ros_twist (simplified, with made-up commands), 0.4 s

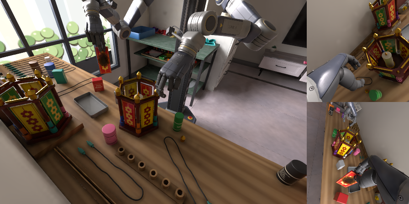R 528 -246 1052, 0 0 -100, 70 71 0, 0, tips 15 39 123, 23 50 125, 6 51 125, -10 43 56, -22 42 51. L 629 150 1010, 0 0 -100, -95 30 0, 40, tips 15 -20 124, 23 -76 125, 6 -74 125, -10 -41 65, -21 -39 59. Base. Camera 1035 294 1307, -69 -34 -64, -47 88 4

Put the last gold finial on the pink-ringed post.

right_twist: {linear: {x: -0.001, y: 0.003, z: 0.001}, angular: {x: 0.00, y: 0.00, z: 0.00}}
right_gripper: {position: 0.000}
right_thumb: {thumb_x: 0.000, thumb_y: 0.000, thumb_z: 0.000}
right_index: {index_x: 0.000, index_y: 0.000, index_z: 0.000}
right_middle: {middle_x: 0.000, middle_y: 0.000, middle_z: 0.000}
right_ring: {ring_x: 0.000, ring_y: 0.000, ring_z: 0.000}
right_little: {little_x: 0.000, little_y: 0.000, little_z: 0.000}
left_twist: {linear: {x: 0.006, y: 0.179, z: -0.109}, angular: {x: -0.01, y: -0.01, z: -0.54}}
left_gripper: {position: 0.039}
left_thumb: {thumb_x: 0.000, thumb_y: 0.000, thumb_z: 0.000}
left_index: {index_x: 0.000, index_y: 0.000, index_z: 0.000}
left_middle: {middle_x: 0.000, middle_y: 0.000, middle_z: 0.000}
left_ring: {ring_x: 0.000, ring_y: 0.003, ring_z: 0.003}
left_little: {little_x: -0.001, little_y: 0.001, little_z: 0.003}
cmd_vel: {linear: {x: 0.000, y: 0.000}, angular: {z: 0.000}}
